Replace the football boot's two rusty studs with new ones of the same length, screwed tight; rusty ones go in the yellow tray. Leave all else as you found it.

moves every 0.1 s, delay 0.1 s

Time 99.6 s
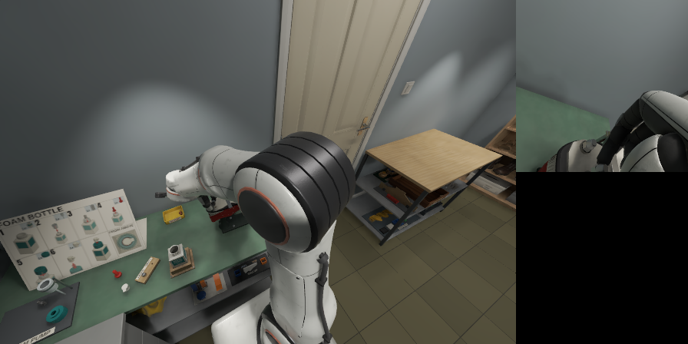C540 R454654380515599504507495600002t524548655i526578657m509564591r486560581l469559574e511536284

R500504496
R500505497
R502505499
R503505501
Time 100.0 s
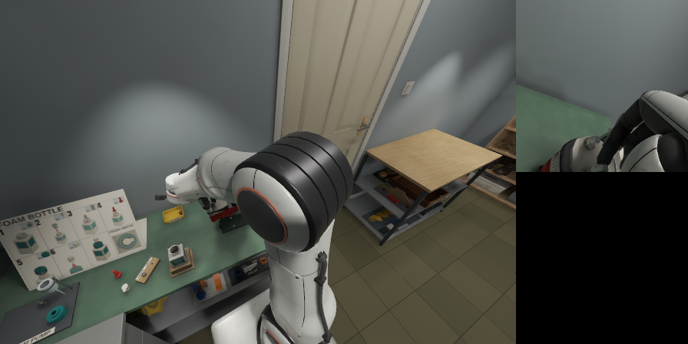C540 R454657379515599504507495600002t524548655i526578657m510563592r486560583l470559575e510536285

R503504501
R503503501
R503502501
R503502501
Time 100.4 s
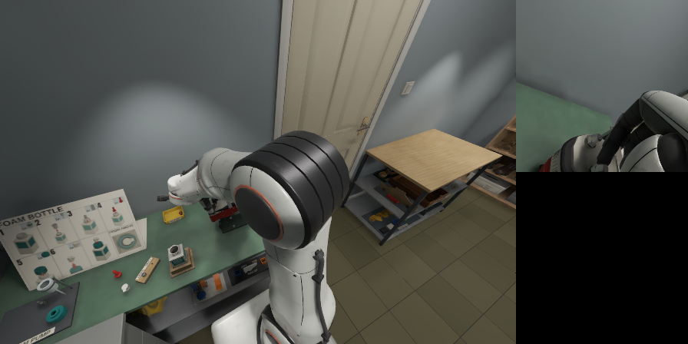C540 R455658380515599504507495600002t524548655i526578657m510563592r486560583l470559575e510536286

R503502501
R501502500
R500502499
Rt501505498r500500499
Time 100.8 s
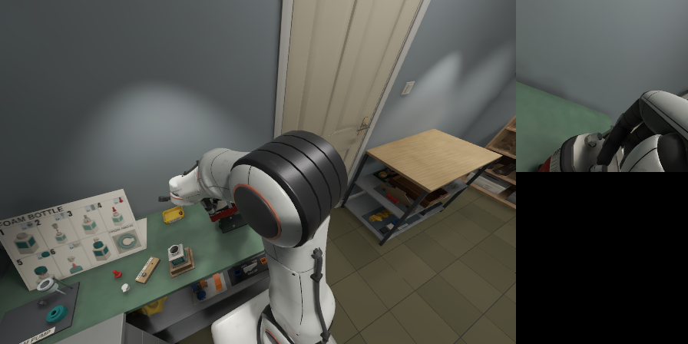C540 R455659380515599504507495600001t524548654i526578657m510563592r486560583l470559575e509536286

R500501499500502500500t501506498i501494497m500501499r500501498l500500499
R500501499500511500500m500501498l500501498
R501501499500522500500t501507498i501493497r499501498
R501501499500531500500t502508497i501492496m500500498
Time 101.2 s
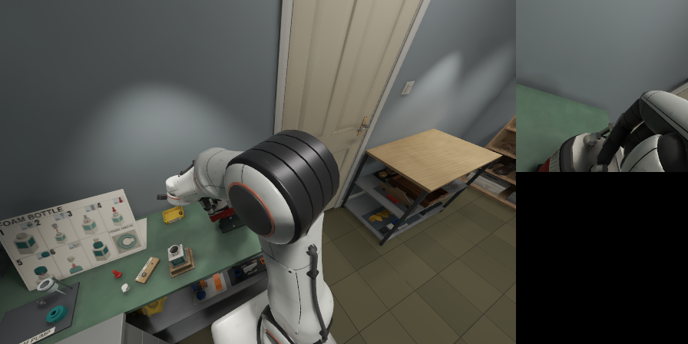C540 R455659380515599502523495597002t524548654i526578657m510564590r486561581l469559573e506537288

R501501499500536500500r500501499
R501501499500539499500
R500501499499540499500r500500499
R500501500499541499500
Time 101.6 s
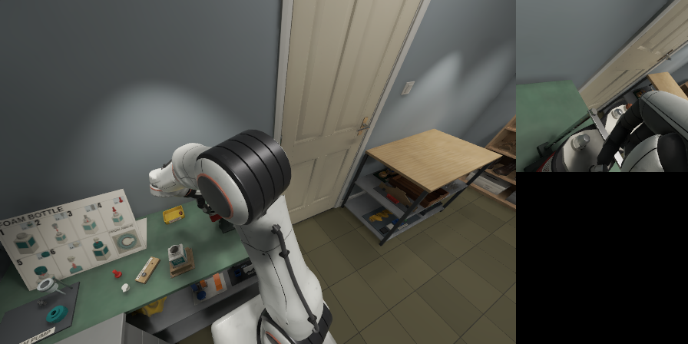C540 R456659379513599494572495570002t524548655i526579657m510563589r486561580l469560573e494543298

R500500500500543500500
R500500499500543500500
R500500500499543500500
R500500500499543500500
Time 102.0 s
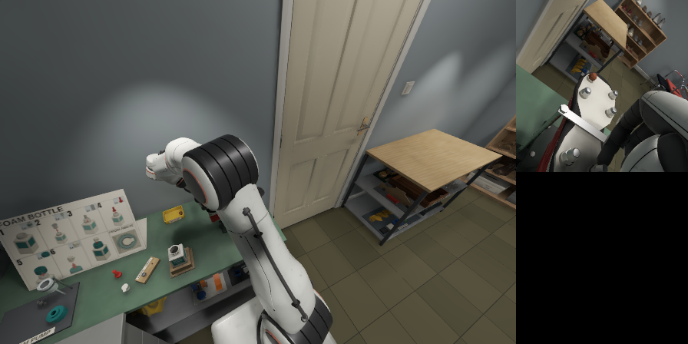C540 R455659378507599487599495513002t524548655i526579657m510563589r486561580l469560573e485552311

R500500500499543500500
R500500500499540500500
R501500500499534500500
R501499500500521501500
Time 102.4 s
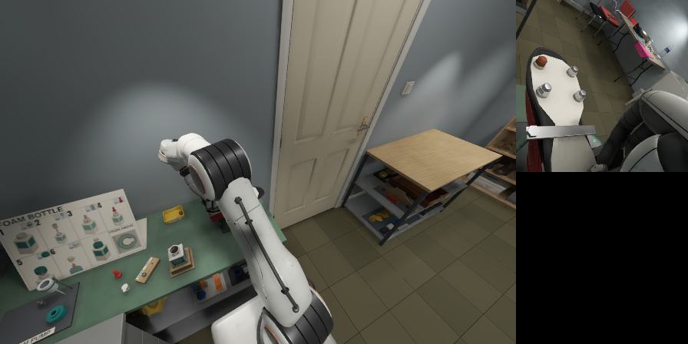C540 R455659377499599485590494457002t524549655i526579657m510563589r486561580l469560573e483559322

hold
R501498500
R501497501
hold
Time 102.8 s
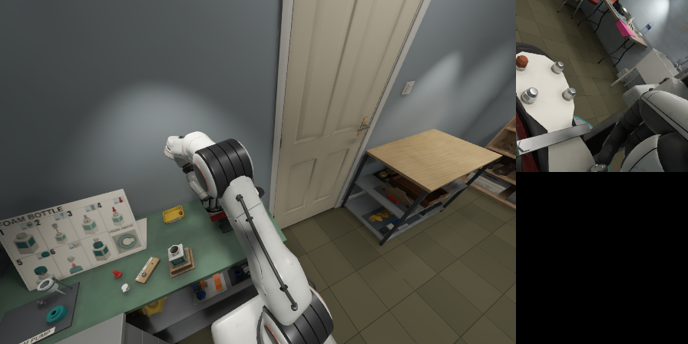C540 R455659377497599485587495451001t524549655i526579658m510563589r486561580l469560573e484559323

R501497500500500500500
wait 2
Rt501504499i501495498
Rt500499500i500499500
R501496501i500501500
R501493500t500498500i500502500
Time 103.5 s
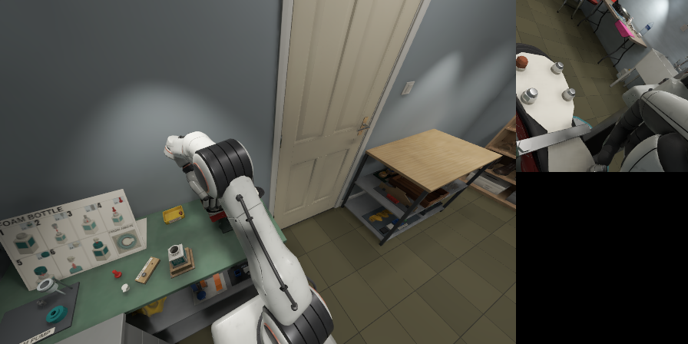C540 R455659377498599485587495451002t524548655i526579658m510563589r486561580l469560573e484559322

R501488499t500497500i500503499
R501484499t500497500i499504500m500500501r500500501l500500501
R501482499t500493500i499510499m500499507r500500504l500500504
R501484499t500493500i499510499m499499508r500499506l501497507
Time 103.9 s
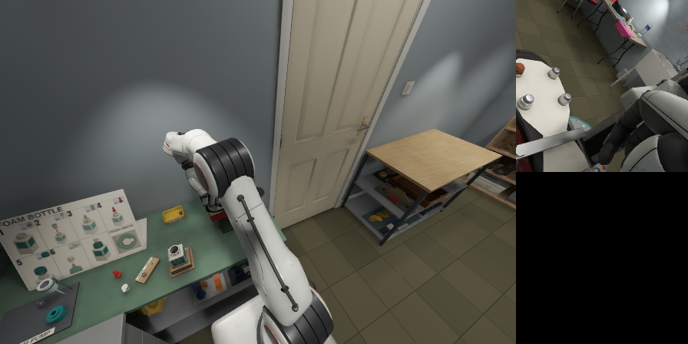C540 R454653378497599486587495451007t524545655i525583658m510563590r486561581l469559573e485558321

R501490499t500496500m499500509r500495507l501498504
Rt501500500m500500508r500496506l501497506
Rm500499507r500499506l501498505
Rr500501505
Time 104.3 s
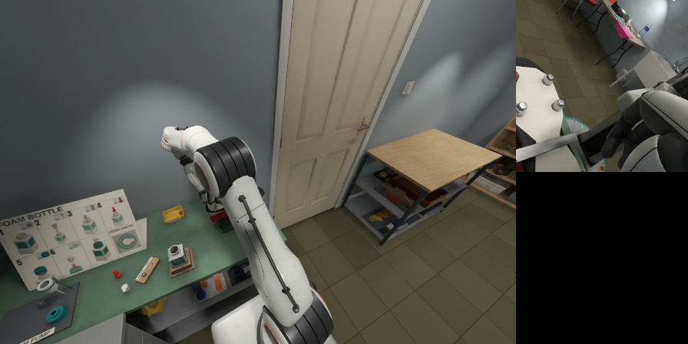C540 R454650377497599485587495451016t524540655i524592657m509562602r486556589l469556581e485557321

Rm500500502r500500502l500500501
Rt500496505i498506507
Rt500482517i497523519
Rt501466522i496542520r500500501l501500501
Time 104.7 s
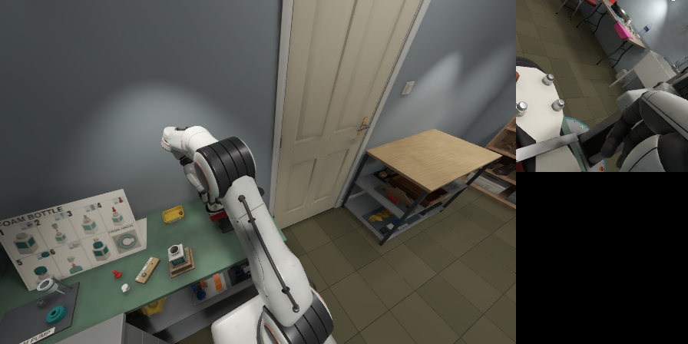C540 R454650377498599485587495451021t524538659i523597662m509562605r486557592l469555583e485557321

Rt499457514i500541510
Rt497463502i501528499l501500501
hold
Rt498491498
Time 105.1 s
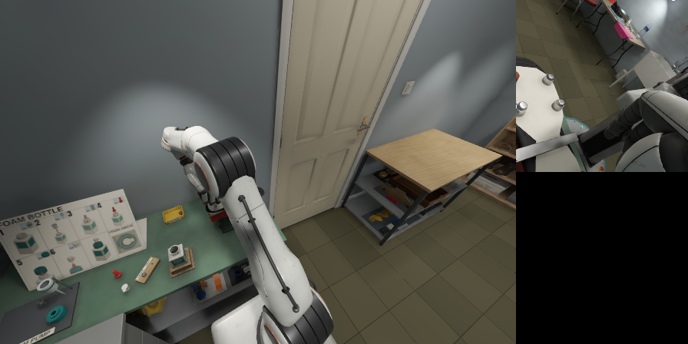C540 R454650377498599485587495451094t523489676i521645677m509562605r486557593l470555584e485557321

hold
Ri500501500
hold
hold
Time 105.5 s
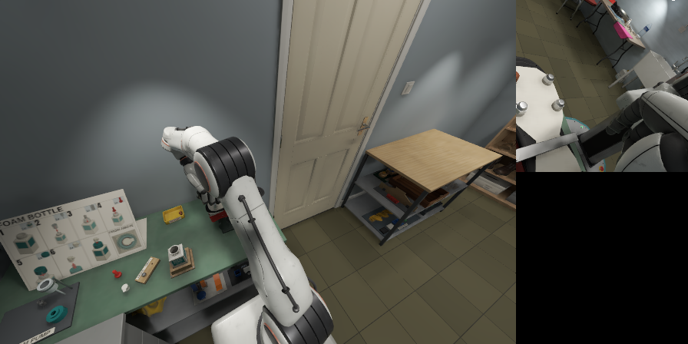C540 R454650377498599485587495451100t521484675i521649676m509562605r486557593l470555584e485557321

R502497501496492503500t500502501i500498501
R503495502492482506500t500508502i500493502
R504493504490474509500t500512502i500489502
R504492504489468512500t500513501i500488501
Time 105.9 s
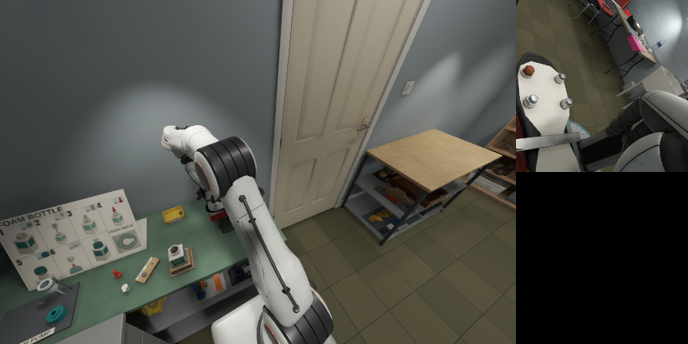C540 R455648378494597475596498473089t521491677i521641678m509562605r486557593l470555584e486556320

R504491504488463516500i500488500
R504492503489462518500i500490500
R505492503491462521500i500489500
R504492503493463523500t500502498i500489500
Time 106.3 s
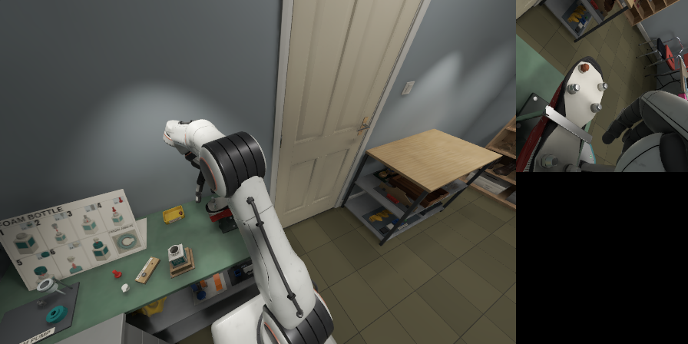C540 R456645379490588454593525527072t522500677i522625678m509562605r486557593l470555584e492550315

R503492503496463525500t500508499i500490499
R503494502498463526500t500510500i500489500
R502495501500465526500t500511500i500488500
R502495501502467526500t500512500i500488500
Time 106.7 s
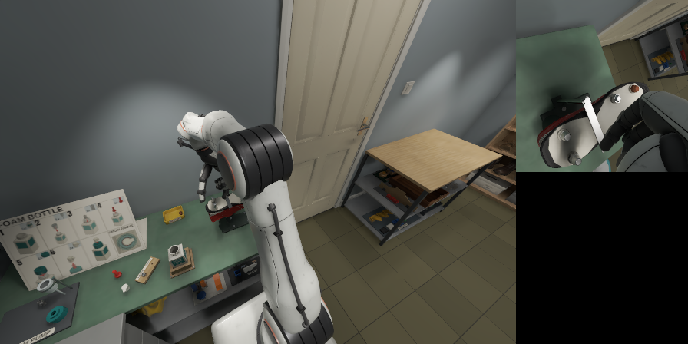C540 R457642379488580442551555566054t522511677i522610678m509562605r486557593l470555584e502543307

R502495501503470525500t500511500i500488500
R501496500504474523500t500511500i500490500
R501497499506476521500t500510500i500495500
R501498499506477519500t500511500i500497500
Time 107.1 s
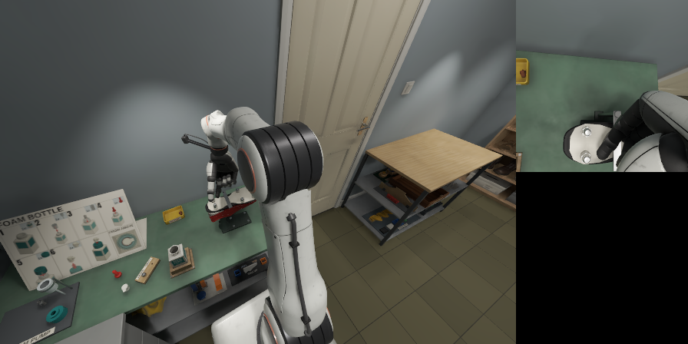C540 R457641380488579440499560580034t522525677i522598678m509562605r486557593l470555584e510539301

R501498499507478518500t500511500
R500499499507480517500t500501499i500495499
R500499499507481516500t500504499i500492499m500500497r500501497l500501498
R500500498508481515500t500504500i499500500m500500501r500500501l500500501
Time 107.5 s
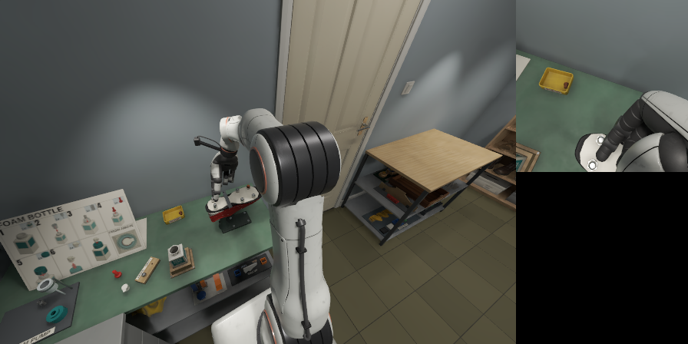C540 R457641380488582444459547578024t522532676i522593678m509562604r486557593l470556584e513539300

R499500498509480514500t500504500i500499500m500500501r499500500l501500500
R499501497509480513500t500499500i500504500r500500502l500500501
R499501498509480512500t500501500i500502500
R500502498509479512500
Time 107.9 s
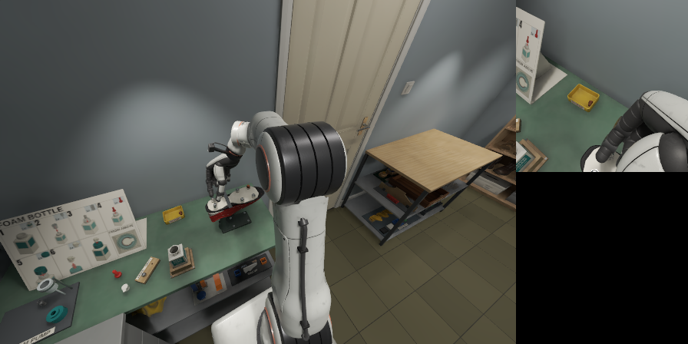C540 R456641380488587452429527565022t522535676i522595678m509562605r486557594l469556584e515539300

R499502497510478511500
R499502497511477510500
R499501497511476510500
R499502497512474510500
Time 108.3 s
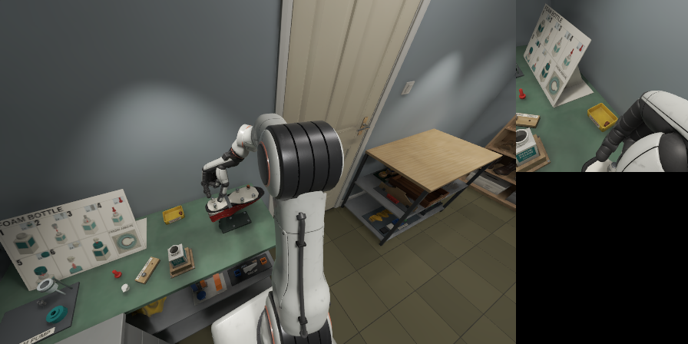C540 R455643380490592463408505539021t522537676i522596678m509562605r486557594l469556584e515540304

R499503497512472509500
R499503497512471508500
R498504497513469506500
R498505497514467505500
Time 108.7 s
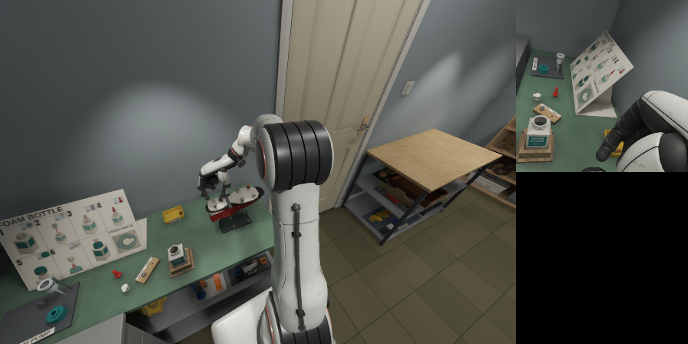C540 R455645379492597479401491495021t522537676i522596678m509562605r486557594l469556584e514542309

R498505497513467504500
R499505497512468503500
R499506497509474501500
R499506497507481499500
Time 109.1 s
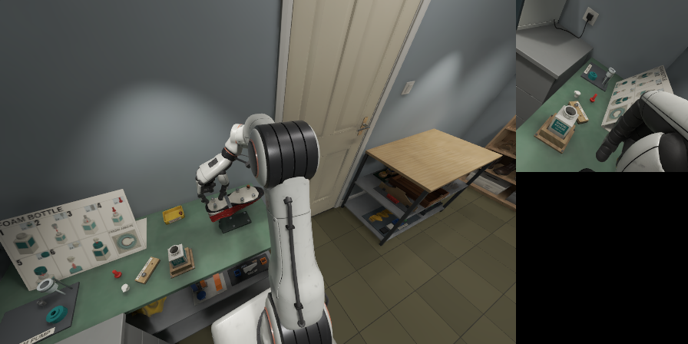C540 R454647379494600494414491450021t522537676i522596678m509562605r486557594l469556584e510545314

R500503499503490499500
R501500499501496500500
hold
hold
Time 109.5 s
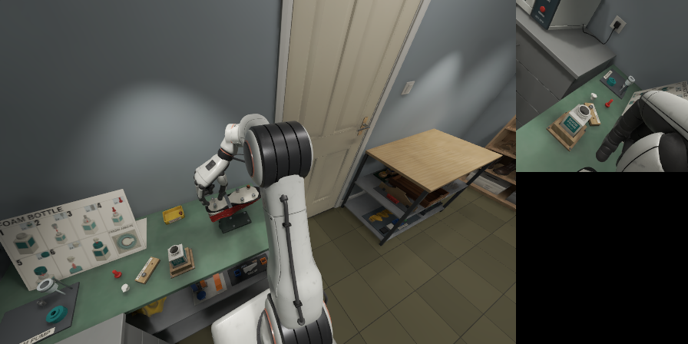C540 R454648379495600497419494442021t522537676i522596678m509562605r486557594l469556584e509545314

hold
hold
R501499498
hold
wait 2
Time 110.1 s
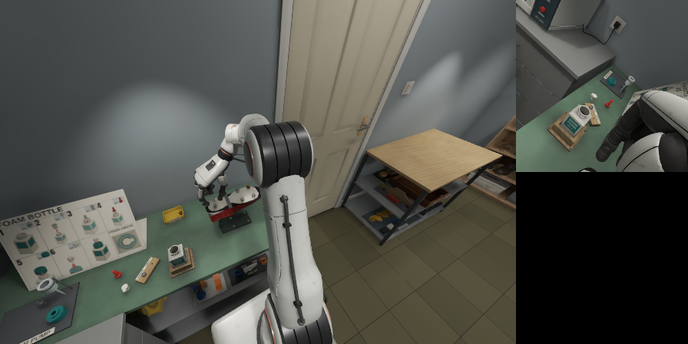C540 R454648379495600497419494442021t522537676i522596678m509562605r486557594l469556584e509545314

R500506498
R500513498
R501515498
R501512499t499502500i499499500
R501508499t499504500i499496500
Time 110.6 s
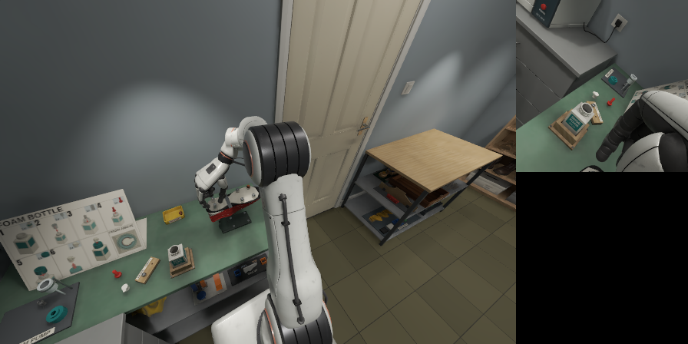C540 R454653379495600496419494442020t522537676i522596678m509562605r486557594l469556584e509546316

R501505499500500500500t500504500
R501503499t500504500i500495500
Rt500503500i500495500
R501500499t500503500i501495500
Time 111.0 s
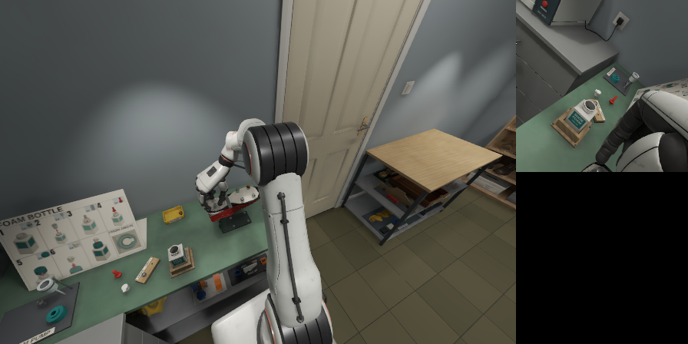C540 R454656379495600496419494442013t521542676i521591678m509562605r486557594l469556584e509547317

Rt500503500i501495500
Rt500503500i501495500
Rt500503500i500495500
Rt500504500i500495500
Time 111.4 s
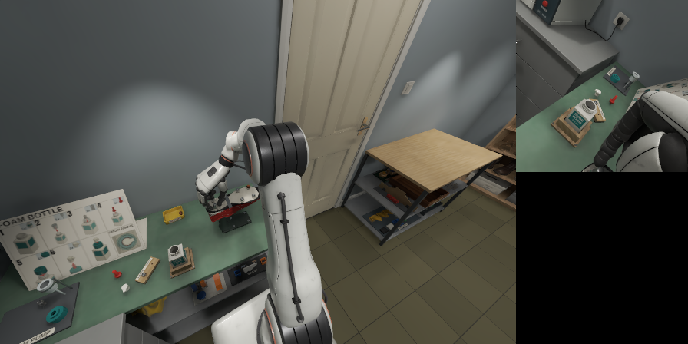C540 R454656379495600497419494442007t521545676i523585678m509562605r486557594l469556584e509547317

Rt500504500i500495500
Rt500504500i501495500
Rt500503499i501496498r500500499l501500500
R501500499500503500500t501511497i502489496m500500496r500500496l501500497
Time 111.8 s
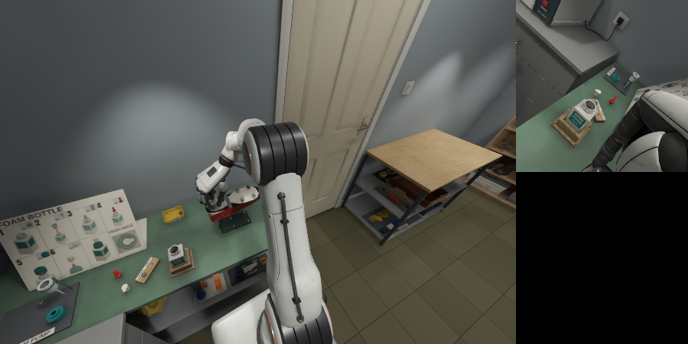C540 R454656379495600497419494442003t521548677i523581679m509562605r486557594l469556584e508547317

R501500499500515500500t502518494i503482493l501501496
R501500499500528500500t502519494i503481493m500500495r500500496
R501500499501537500500t502519494i503481493m500500495r500500496l501501496
R501500499501541501500t503519494r500500496
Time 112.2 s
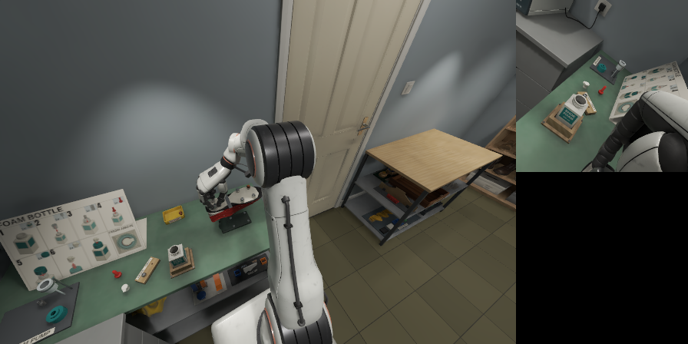C540 R454656379495600497406494467001t520549676i523580678m509562600r486557589l470557580e512542308

R502500499501541501500m500500496r500501496l500501497
R502500499501539500500m500500496r500501496l500501497
R501500499500533499500
R501499500499528498500t504519494m500500496r499501496l500501497
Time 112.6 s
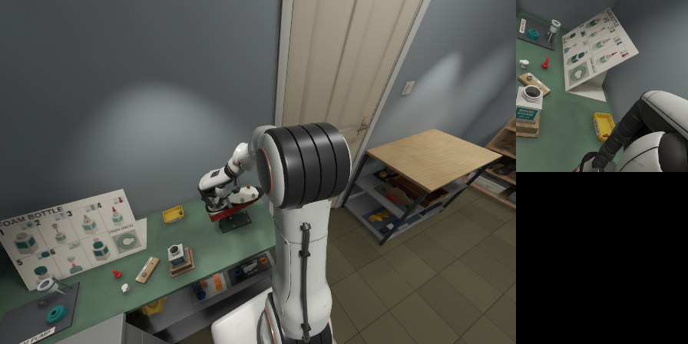C540 R454656379495600500403495525001t520549676i523580678m509562595r486558584l470558576e516537293

R501499500499524497500
R501499499500523497500m500501496r499501497l500501498
R501500499500520498500
R501500499501518498500t504519494m500501498r500502499
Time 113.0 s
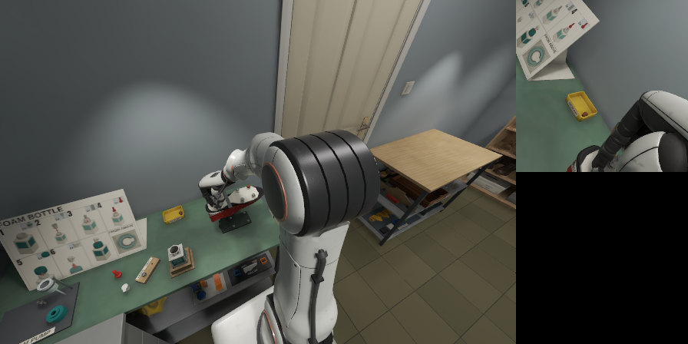C540 R454656379498600499418499557001t521549676i523580678m509563590r486559581l469559573e517535285

R502500499501516498500
R502500498501514499500
R501500498501511499500
R502500499500510499500
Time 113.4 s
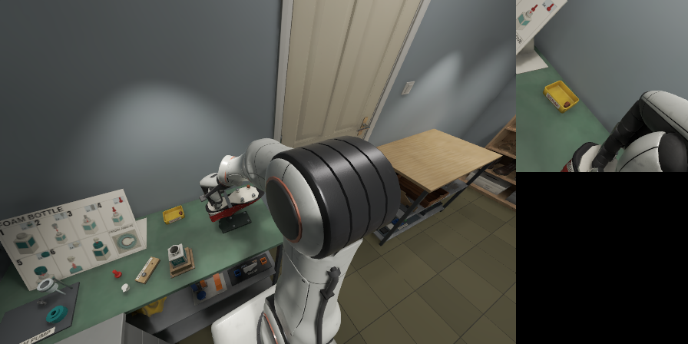C540 R454656379499600500433499574002t521549676i523580678m510564589r486560580l469559573e519535281

R502500499500509499500
R502500499500509499500
R501500498501508499500
R501500498501507499500
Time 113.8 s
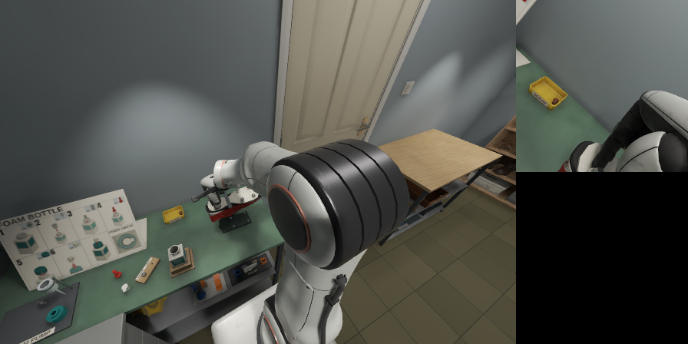C540 R454656380499600500444500583002t522549676i523580678m510564589r486560580l469559573e519535279

R502500498500507499500
R502500499500507499500
R502500499500508499500
R502500499500508499500
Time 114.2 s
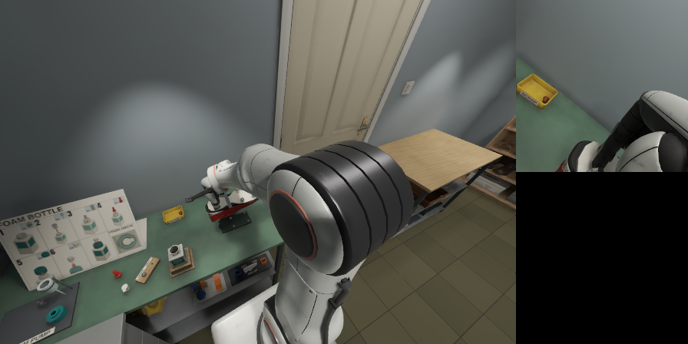C540 R454656379500600501453499588002t522549676i523580678m510564589r486560580l469559573e519534279

R501500498500509499500
R501500498500510499500
R502500498501511499500
R502500499501512499500
